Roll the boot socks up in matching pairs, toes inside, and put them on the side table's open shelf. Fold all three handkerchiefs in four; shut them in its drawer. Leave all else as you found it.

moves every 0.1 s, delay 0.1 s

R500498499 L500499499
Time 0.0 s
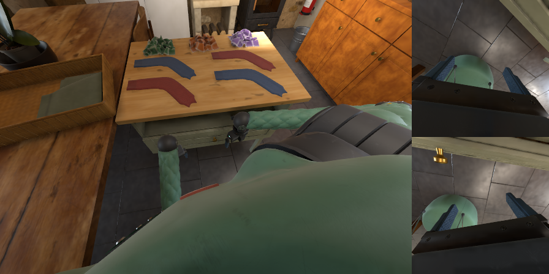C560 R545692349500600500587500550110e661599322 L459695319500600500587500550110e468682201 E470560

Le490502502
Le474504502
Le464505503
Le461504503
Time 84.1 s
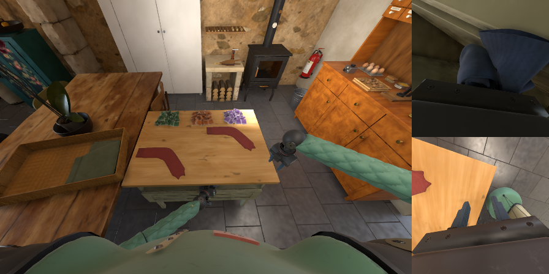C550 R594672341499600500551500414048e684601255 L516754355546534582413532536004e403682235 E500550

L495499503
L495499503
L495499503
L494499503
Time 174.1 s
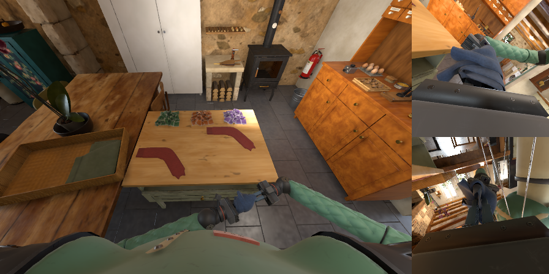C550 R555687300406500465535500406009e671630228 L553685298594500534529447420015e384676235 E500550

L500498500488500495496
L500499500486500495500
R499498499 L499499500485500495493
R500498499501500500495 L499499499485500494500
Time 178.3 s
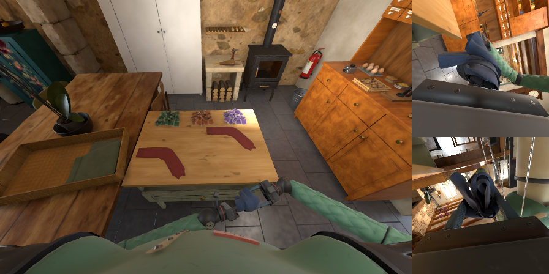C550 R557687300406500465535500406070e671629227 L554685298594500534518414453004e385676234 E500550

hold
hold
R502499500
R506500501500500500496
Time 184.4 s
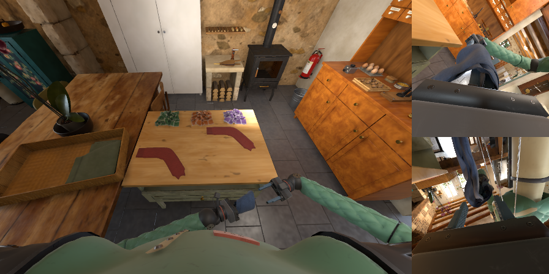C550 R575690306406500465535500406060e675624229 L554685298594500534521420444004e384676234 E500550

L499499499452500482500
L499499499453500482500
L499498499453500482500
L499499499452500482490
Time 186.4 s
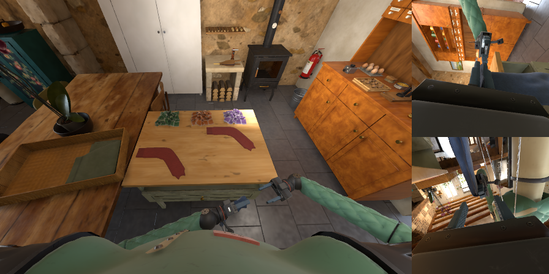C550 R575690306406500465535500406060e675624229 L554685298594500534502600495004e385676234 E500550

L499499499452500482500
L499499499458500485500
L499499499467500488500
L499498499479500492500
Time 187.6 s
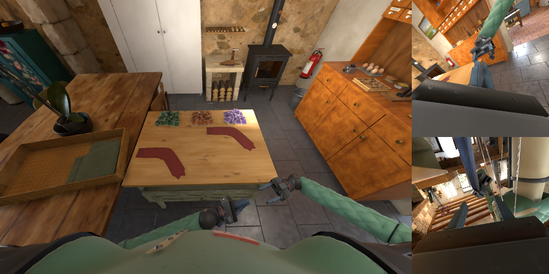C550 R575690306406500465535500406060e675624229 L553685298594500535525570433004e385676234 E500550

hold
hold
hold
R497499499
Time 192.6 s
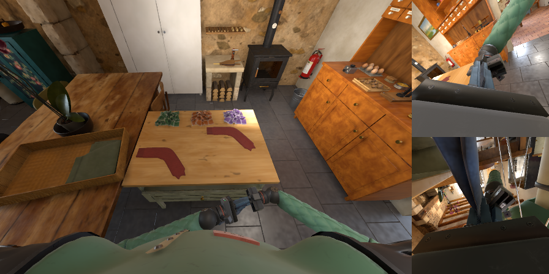C550 R539697299402500482518500402004e662641221 L554685298594500534525570433004e385676234 E500550

R499499500
hold
hold
R500498500
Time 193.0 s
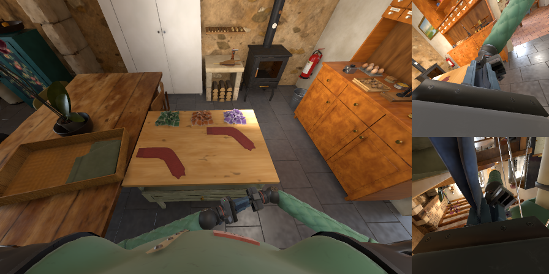C550 R539697300402500482518500402004e662641221 L554685298594500534525570433020e385676234 E500550

R501497500
R503497500
R505498501
R507499502
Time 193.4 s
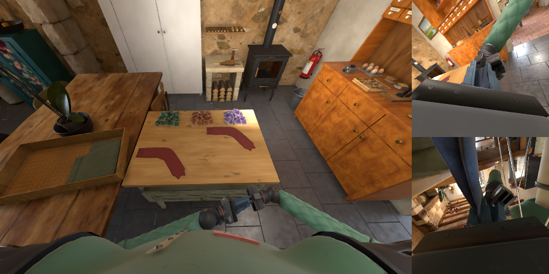C550 R540696300402500482518500402004e663640221 L554685298594500534525570433020e385676234 E500550

R508499502e504496505
R508499502
R507499502
R506498502
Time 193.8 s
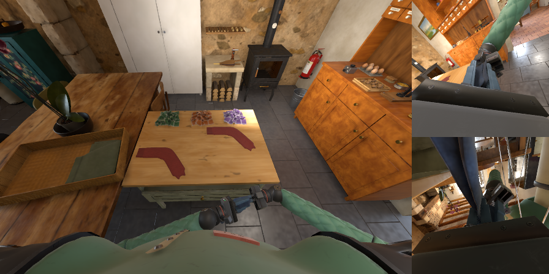C550 R544697301402500482518500402004e664638222 L554685298594500534525570433020e385676234 E500550

R505498501
R503499501
hold
hold
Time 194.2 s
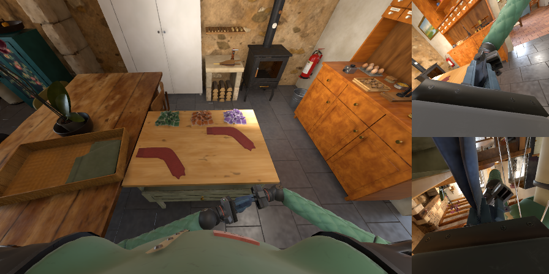C550 R546696302402500482518500402004e665637223 L554685298594500534525570433020e385676234 E500550

hold
hold
hold
hold
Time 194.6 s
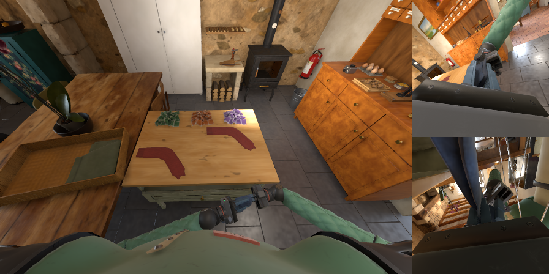C550 R546696302402500482518500402004e665638223 L554685298594500534525570433020e385676234 E500550

hold
hold
hold
hold
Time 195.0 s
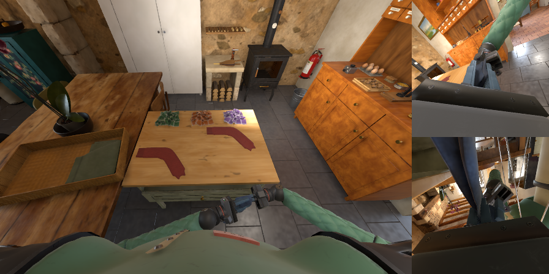C550 R546697302402500482518500402004e665638223 L554685298594500534525570433020e385676234 E500550

hold
hold
hold
hold
L500499499500500500480
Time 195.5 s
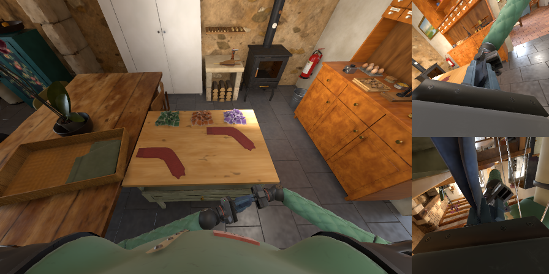C550 R546697302402500482518500402004e665637223 L554685298594500534525570433020e385676234 E500550

hold
L499498499
hold
hold
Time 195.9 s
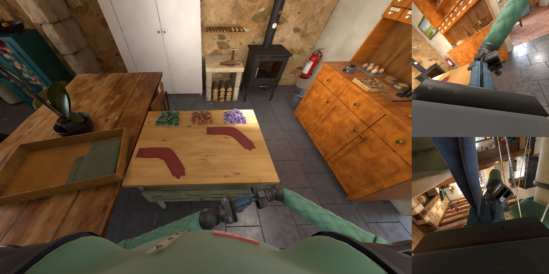C550 R546697302402500482518500402004e665637223 L554685298594500534525570433004e385676234 E500550

hold
hold
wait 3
R499499499500500500510
R499499499500500500504
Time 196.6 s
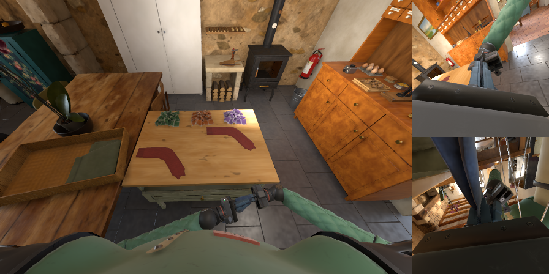C550 R546697302402500482518500402009e665638223 L554685298594500534525570433004e385676234 E500550

R500499499500500500517
hold
R502498500500500499540
R507498501
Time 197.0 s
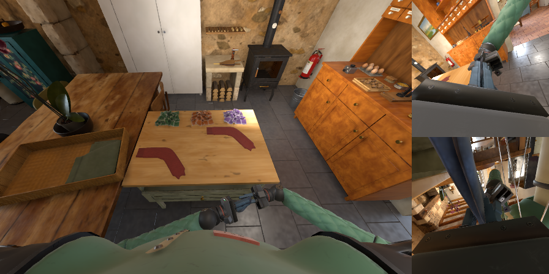C550 R546696302402500482518500402038e665637223 L554685298594500534525570433004e385676234 E500550

R513499502500500500511
R518499502
R522498503500500500504
R526497504
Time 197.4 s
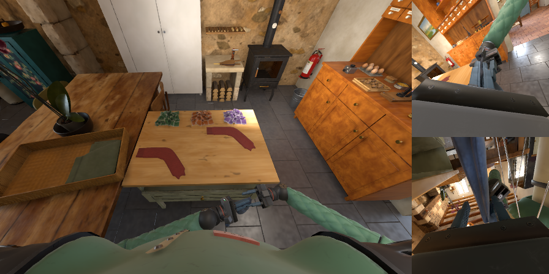C550 R553696304402500482518500402053e667635222 L554685298594500534525570433004e385676234 E500550

R528497503500499500503
R529495503500498500500
R529493502500496500500
R529492500500495500500
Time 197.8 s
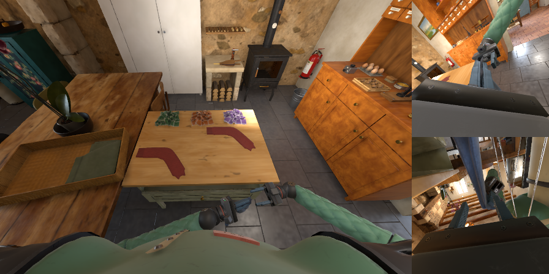C550 R565695305402500480520500402056e671630223 L554685298594500534525570433004e385676234 E500550

R527491499500496500503
R525490499500496500500 L499499499
R520491499500496500500
R513494499500497500500
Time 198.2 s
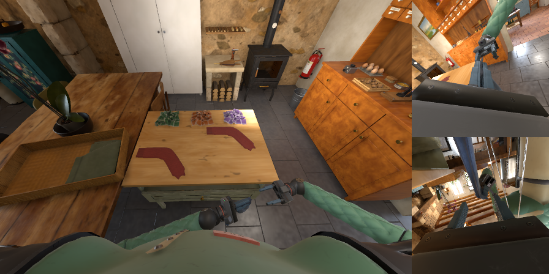C550 R577692305404500473527500404059e676622225 L553685298594500534525570433004e385676234 E500550

R507496499
hold
R500498499
hold
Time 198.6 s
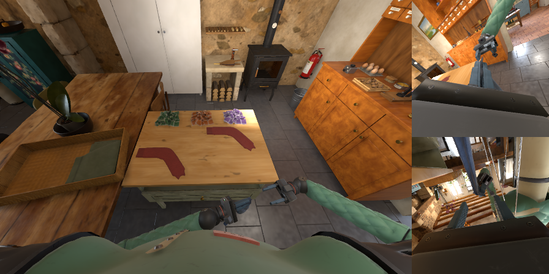C550 R580691305404500472528500404059e676621225 L553685298594500534525570433004e384676234 E500550

hold
hold
hold
hold
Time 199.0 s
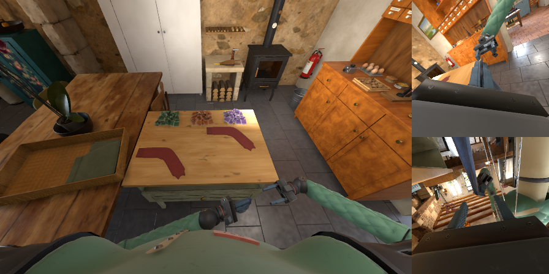C550 R580691305404500472528500404059e676621225 L553685298594500534525570433004e384676234 E500550

hold
hold
hold
hold
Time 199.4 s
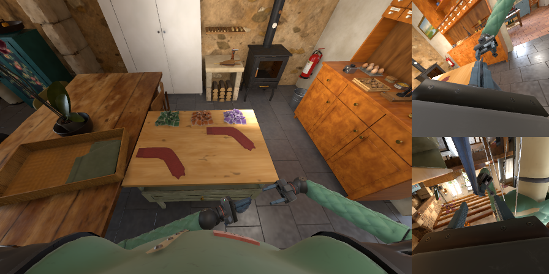C550 R580691305404500472528500404059e676621225 L553685298594500534525570433004e384676234 E500550

L499499499508500503500
L499499499517500506500
L499499499526500510500
L499498499534500513500
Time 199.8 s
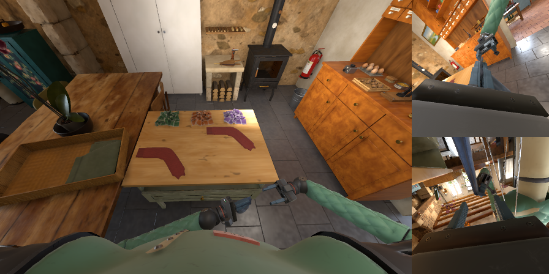C550 R580691305404500472528500404059e676621225 L553685298594500534520582446004e384676234 E500550

L499498499537500513500
L499499500538500513500
L499499499538500514500
L500499499537500514500
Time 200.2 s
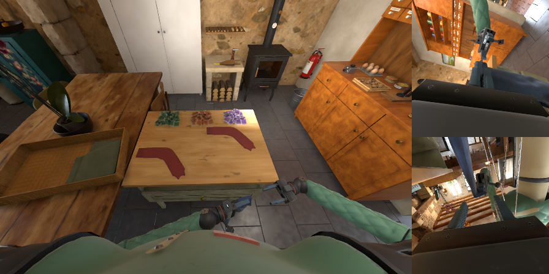C550 R580691305404500472528500404059e676621225 L553685298594500534498600505004e384676234 E500550

L499499499537500514500
L499499499537500514500
L499498499537500513500
L499498499538500514500
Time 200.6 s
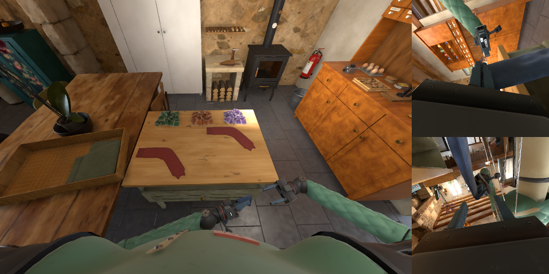C550 R580691305404500472528500404059e676621225 L553685298594500534479580556004e385676234 E500550

L499499499538500514500
L499499500537500513500
L499499499538500514500
L499499498538500514500
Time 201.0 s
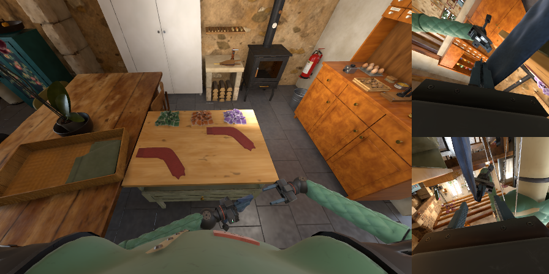C550 R580691305404500472528500404059e676621225 L554685298594500535468539586004e385676233 E500550

L499499499538500514500e500500507
L499499499537500514500e500500508
L499499500537500513500e500499507
L499499499537500513500
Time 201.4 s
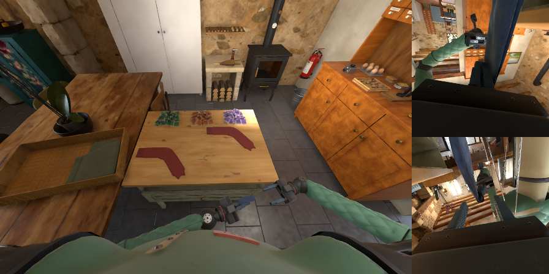C550 R580691305404500472528500404059e676621225 L553685298594500535466480592004e384676234 E500550

L499499499538501514500
L499499499537501514500
L499500499537500514500
L499499500538500514500
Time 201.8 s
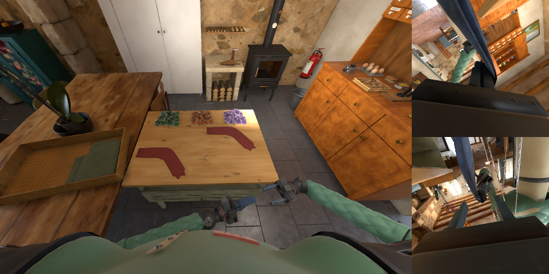C550 R580691305404500472528500404059e676621225 L554685298594500534478423560004e384676235 E500550

L499499499538500514500
L499499499537500513500
L499499499537500513500
L499498499537500514500
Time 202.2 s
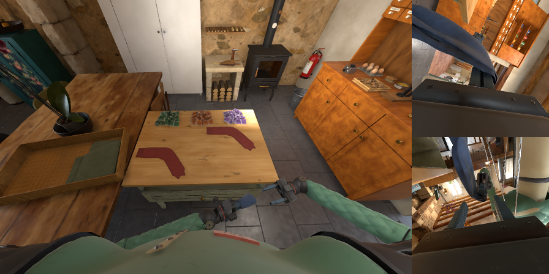C550 R580691305404500472528500404059e676621225 L554685298594500534496400508004e384676236 E500550

L499498499537500514500
L499498499538500514500
L499499499538500514500
L499499499537500513500
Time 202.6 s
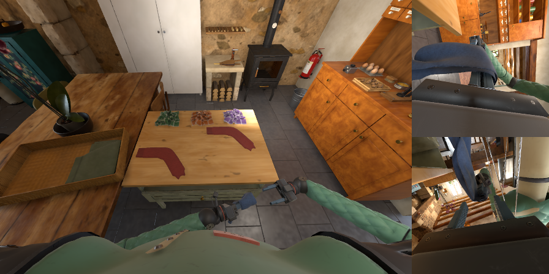C550 R580691305404500472528500404059e676621225 L553685298594500534517413454004e384676235 E500550

L499499500537500513500
L499499500537500514500
L499499499538500514500
L499498499537500513500
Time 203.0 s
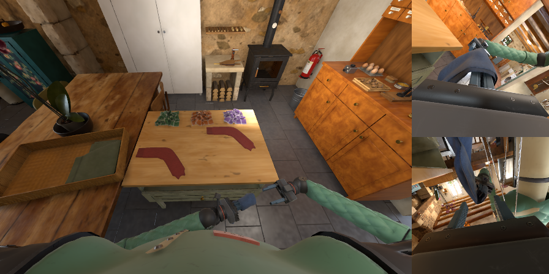C550 R580691305404500472528500404059e676621225 L553685298594500534530456416004e384676235 E500550

L499498499530499511500
L499499499520499508500
L500499499511500504500
hold
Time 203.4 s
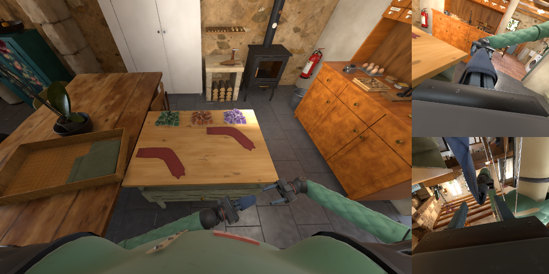C550 R580691305404500472528500404059e676621225 L553685298594500535534489407004e384676234 E500550

L499499499
hold
hold
hold
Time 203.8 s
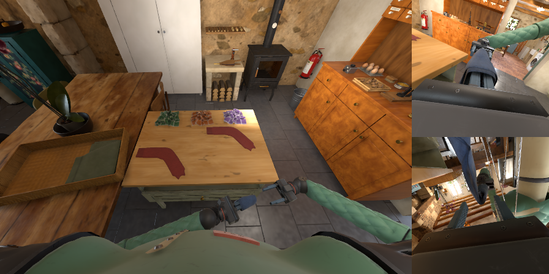C550 R580691305404500472528500404059e676621225 L553685298594500534534490407004e384676234 E500550

hold
hold
hold
hold
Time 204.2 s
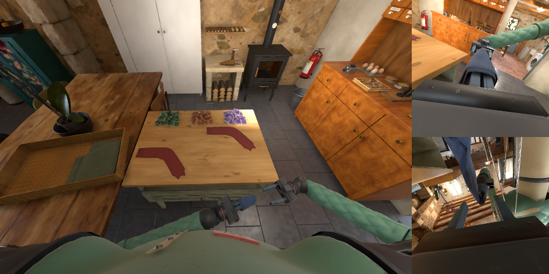C550 R580691305404500472528500404059e676621225 L553685298594500534534490407004e384676234 E500550

hold
hold
hold
hold
